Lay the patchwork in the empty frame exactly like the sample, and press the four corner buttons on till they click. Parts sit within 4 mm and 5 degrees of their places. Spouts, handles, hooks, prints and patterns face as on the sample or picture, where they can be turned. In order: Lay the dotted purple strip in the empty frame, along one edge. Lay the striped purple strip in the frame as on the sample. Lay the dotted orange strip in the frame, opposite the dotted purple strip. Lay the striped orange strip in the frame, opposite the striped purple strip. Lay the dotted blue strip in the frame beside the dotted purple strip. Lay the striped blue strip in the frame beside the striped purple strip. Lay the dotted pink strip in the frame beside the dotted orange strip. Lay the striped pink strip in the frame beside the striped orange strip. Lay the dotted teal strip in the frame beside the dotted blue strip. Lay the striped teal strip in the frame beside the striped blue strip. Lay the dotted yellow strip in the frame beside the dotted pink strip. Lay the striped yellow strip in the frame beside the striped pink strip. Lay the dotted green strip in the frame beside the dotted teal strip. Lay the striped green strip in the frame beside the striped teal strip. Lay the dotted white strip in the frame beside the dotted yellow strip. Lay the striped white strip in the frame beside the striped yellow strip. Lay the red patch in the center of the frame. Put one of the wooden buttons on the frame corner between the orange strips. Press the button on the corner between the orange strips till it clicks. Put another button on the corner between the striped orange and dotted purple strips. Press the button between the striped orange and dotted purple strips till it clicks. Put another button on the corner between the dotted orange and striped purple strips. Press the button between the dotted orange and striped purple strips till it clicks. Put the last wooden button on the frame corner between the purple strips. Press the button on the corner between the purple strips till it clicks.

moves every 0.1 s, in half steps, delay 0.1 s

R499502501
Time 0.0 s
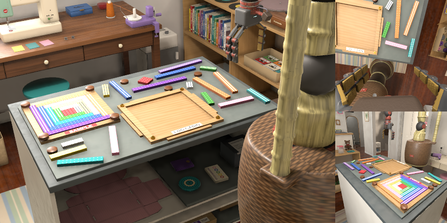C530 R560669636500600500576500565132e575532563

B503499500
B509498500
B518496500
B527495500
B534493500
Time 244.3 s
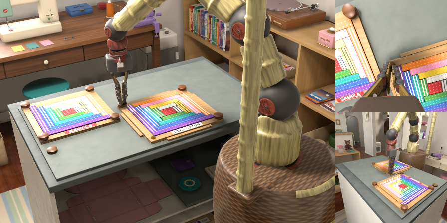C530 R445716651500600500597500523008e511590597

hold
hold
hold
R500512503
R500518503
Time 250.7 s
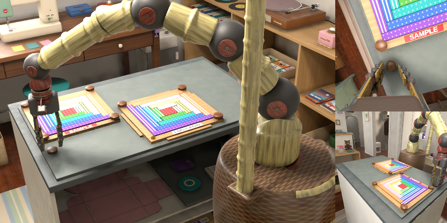C530 R392719579500600500597500523046e483602564

R499528504
R500520503
hold
hold
R500502503
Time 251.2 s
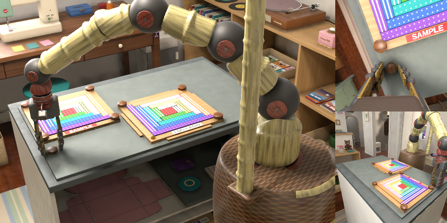C530 R391723580500600500597500523046e481605564

hold
R500504503500500500478
hold
hold
hold
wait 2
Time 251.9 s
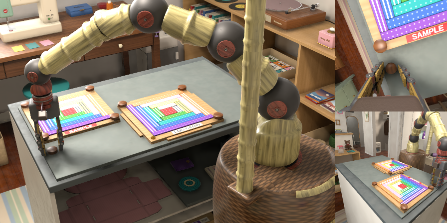C530 R391723580500600500597500523043e481605564

hold
hold
hold
hold
R501498501
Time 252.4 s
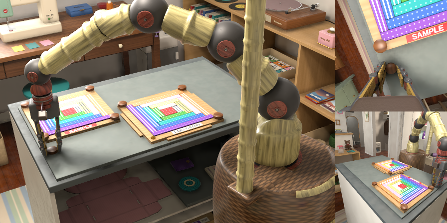C530 R391723580500600500597500523034e481605564

R506480503
R513462504
R528452509
R548458509
R570466513
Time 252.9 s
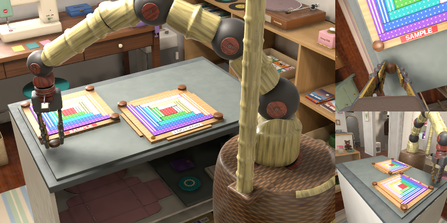C530 R395715580500600500597500523034e485599564

R587476516
R596486519
R601498519
R603502518
R603502518
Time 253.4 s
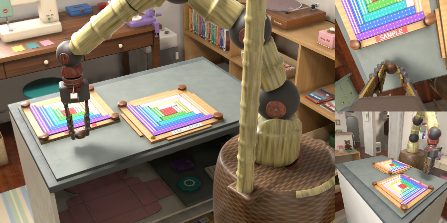C530 R419711584499600500597501523034e501585564

R603502518
R604504519
R604504519
R603502518
R603502518
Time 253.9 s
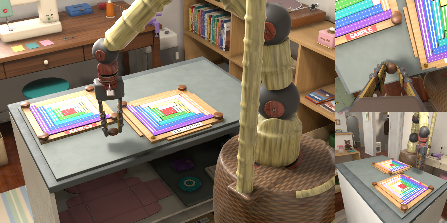C530 R446711588499600500597501523034e519574564

R601502519
R597502517
R587504516
R570512513
R552522511
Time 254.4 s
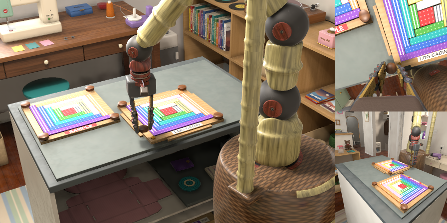C530 R471711591499600499597501523034e536568563

R531526506
R515526505
R506518503
R501508504
hold
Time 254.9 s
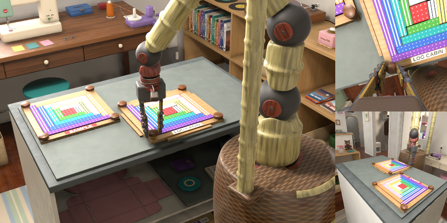C530 R477716592500600500597500523034e537568564

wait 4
R500506503
R497510503
R497514503
R500514503
R501514501
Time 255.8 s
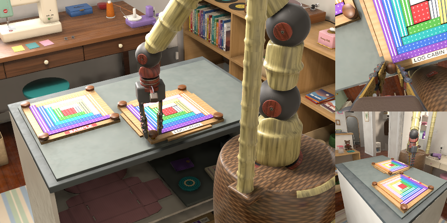C530 R477717592500600500597500523034e536569564

R500512503
R500510503
hold
hold
R500504503500500500510
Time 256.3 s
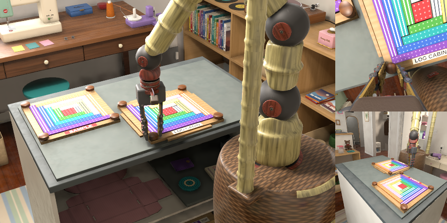C530 R477719592500600500597500523034e535570565

R500504503500500500509
hold
hold
hold
hold
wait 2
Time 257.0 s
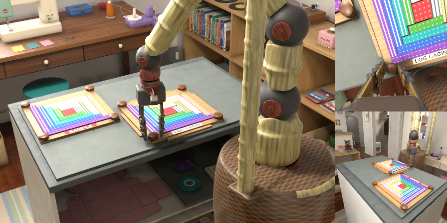C530 R477719592500600500597500523043e535570565

R499498501
R499490501
R499482501
R501482501
R501488501
R500496503
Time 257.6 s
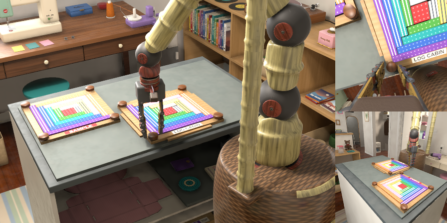C530 R477716592500600500597500523043e537568564

hold
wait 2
R500504503500500500460
R500504503500500500460
R500502503500500500460
hold
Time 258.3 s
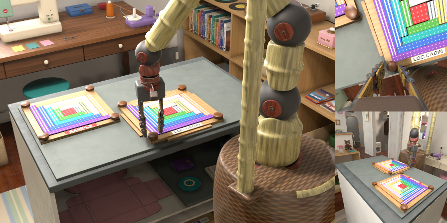C530 R477715592500600500597500523043e537568564

hold
R501504501500500500461
hold
hold
hold
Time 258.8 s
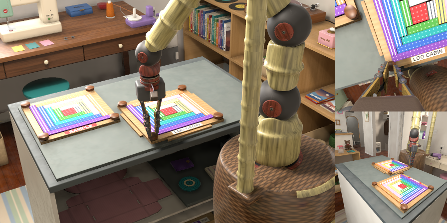C530 R477715592500600500597500523011e538568563

hold
hold
hold
R500506503
R500510503
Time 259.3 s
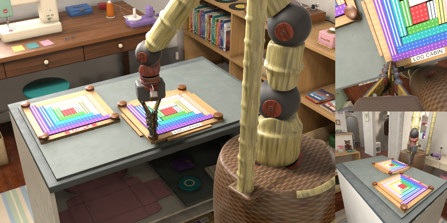C530 R477715592500600500597500523000e538568563

R500516503
R500520503
R500524503
R500530503
R500538503
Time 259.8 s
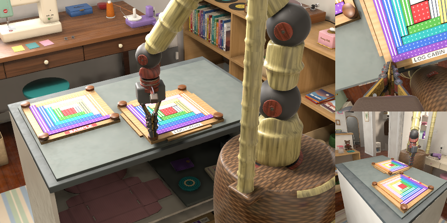C530 R477717592500600500597500523000e536569564

R500544503
R500548503
hold
R497504503500500500500
hold
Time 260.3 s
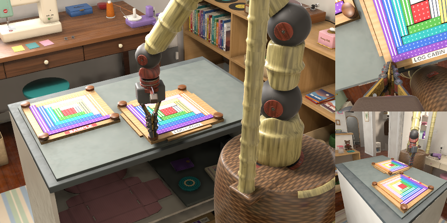C530 R477717592500600500597500523000e535569565

hold
hold
hold
R504498501499500501540
R506494503499500501540
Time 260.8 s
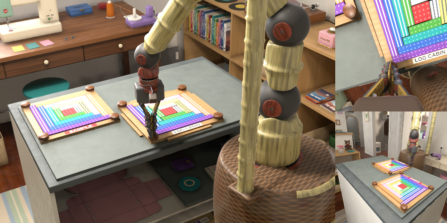C530 R476717592500600500597500523000e535569564

R503492503500500500540
R500496503500500500540
R500502503500500500540
hold
hold
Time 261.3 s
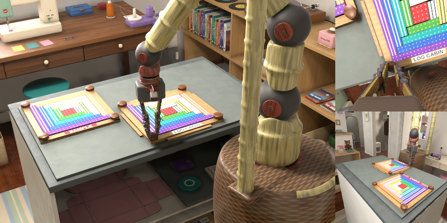C530 R477716592500600500597500523024e537568564

hold
hold
hold
R500510503
R500516503
